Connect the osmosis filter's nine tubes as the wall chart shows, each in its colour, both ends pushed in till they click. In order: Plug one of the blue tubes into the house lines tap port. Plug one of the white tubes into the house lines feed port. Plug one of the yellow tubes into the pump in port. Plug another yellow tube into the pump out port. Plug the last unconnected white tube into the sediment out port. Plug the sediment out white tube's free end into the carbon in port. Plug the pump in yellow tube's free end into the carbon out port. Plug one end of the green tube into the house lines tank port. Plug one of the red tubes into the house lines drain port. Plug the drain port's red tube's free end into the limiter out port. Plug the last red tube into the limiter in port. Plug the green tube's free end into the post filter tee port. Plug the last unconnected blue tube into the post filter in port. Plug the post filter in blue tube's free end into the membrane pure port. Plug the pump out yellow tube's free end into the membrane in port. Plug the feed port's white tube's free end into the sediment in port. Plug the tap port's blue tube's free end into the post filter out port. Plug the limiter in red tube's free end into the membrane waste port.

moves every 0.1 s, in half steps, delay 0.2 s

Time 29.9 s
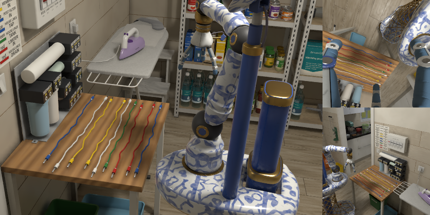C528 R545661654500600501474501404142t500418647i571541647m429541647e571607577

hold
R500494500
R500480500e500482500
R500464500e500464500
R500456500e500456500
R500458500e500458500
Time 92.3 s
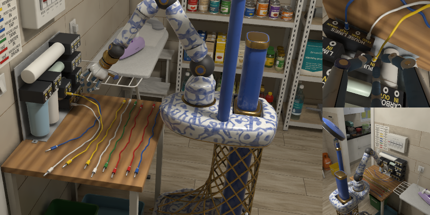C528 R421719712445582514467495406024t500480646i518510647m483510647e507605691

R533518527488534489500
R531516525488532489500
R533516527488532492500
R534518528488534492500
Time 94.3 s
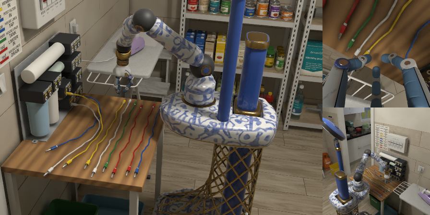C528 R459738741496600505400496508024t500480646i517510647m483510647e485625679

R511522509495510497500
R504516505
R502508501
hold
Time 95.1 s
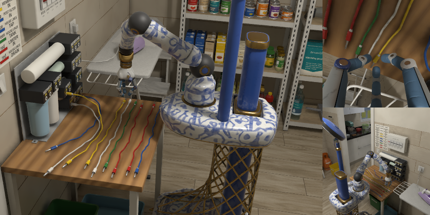C528 R463744744500600500402500520024t500480646i517510647m483510647e482629683

R482532505e481530504
R477540506502498501500
R482538505
R491530503500498500500
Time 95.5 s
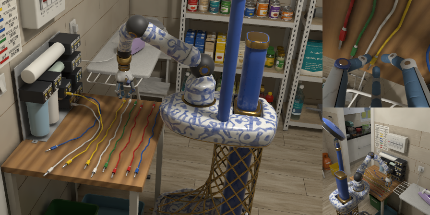C528 R459750745500600500402500520024t500480646i517510647m483510647e478635685

R494526501
R500522500
R500516500
R500512500t500502500i497498500m502499500
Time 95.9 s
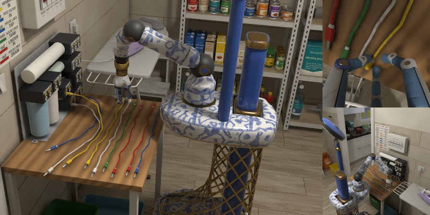C528 R458757745500600500402500519024t500480646i517510647m483510647e476639687

R500512500t500504500i495497500m504498500
R500510500t500504500
R500506500t500502499i497498498m503498498
Rt500508496i489494494m511493494
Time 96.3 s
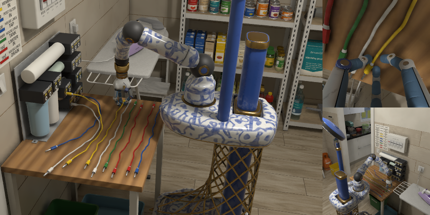C528 R458759745500600500402500519017t500483646i514508647m486509647e475641688

Rt500515492i481489488m519489488
Rt500519490i478487485m523487485
Rt500512494i487492492m510493493
Rt500506498i494496497m500497500
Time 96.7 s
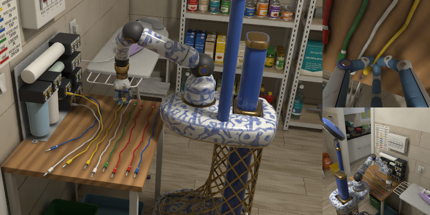C528 R458760745500600500402500519002t500487644i507505643m498505641e475641688

hold
R500498500
R500488500t500509496i490494494m503495498
R500472500t500508497i492496496m501497500
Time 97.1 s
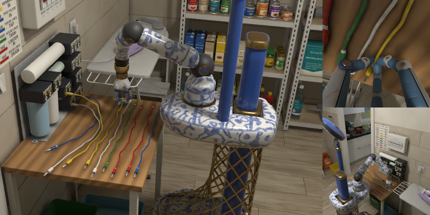C528 R458759745500600500402500519003t500487646i508505644m497504641e475641688

R503456499e511478483
R503448499
R501454498t500509496i490494495m504495498
R500466500t500512494i488493493m506494496
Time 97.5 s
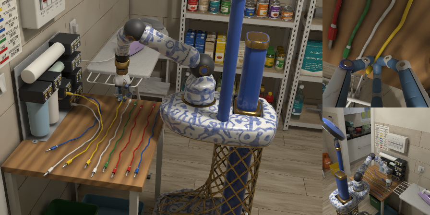C528 R458751745500600500402500519003t500487646i508505645m497504642e478636685

R500482500t500510495i489494494m505495497
Rt500509496i491495495m503496498
hold
hold
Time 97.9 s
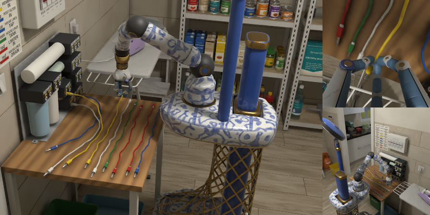C528 R458746745500600500402500519002t500487646i508505645m497504642e480633684

R497498498500496500500
R492494494500490500500
R486490488502482501500
R479488484502476501500
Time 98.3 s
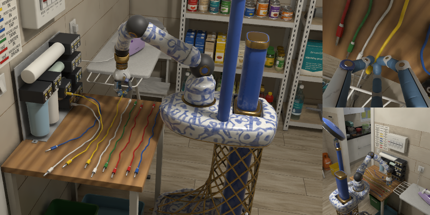C528 R457745745500600500401500515002t500487647i508505645m497504642e480632684

R474486481502470501500
R472484477502464501500e507492483
R472484477502464501500
R471484476502464501500
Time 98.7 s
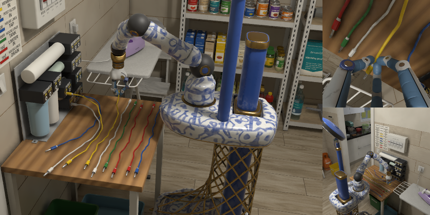C528 R452742740499600501400499492002t500487647i508505645m497504642e481630680

R471484478502464501500
R472482477502464501500
R471482476502464501500
R472484477502464501500
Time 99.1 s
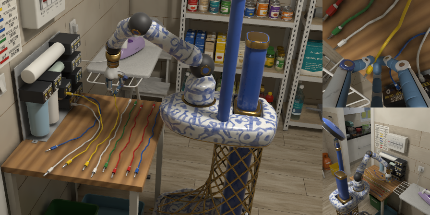C528 R445739735498600502406498465002t500487647i508505645m497504642e483628678

R471484478500464500500e504496491
R469482477500464500500
R471484476502464501500
R472484477501464503500
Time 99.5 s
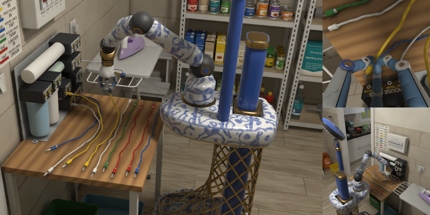C528 R439735730497600502420499440002t500487647i508505645m497504642e485626676

R472484477502464501500
R471482478502464501500
R471482478502464501500
R471482478502464501500e502498494
